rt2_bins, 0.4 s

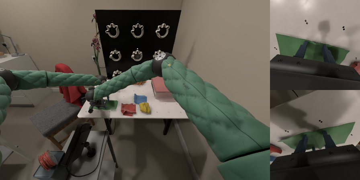R 729 313 16, 38 -2 -93, 4 100 0, 50. L 827 312 14, -4 0 -100, -4 -100 0, 48. Base. Head 2 36. Camera 150 9 641, 80 3 -60, 4 -100 0

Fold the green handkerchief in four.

0 128 128 128 128 128 128 138 128 128 128 127 128 128 145 128 128 128 128 128
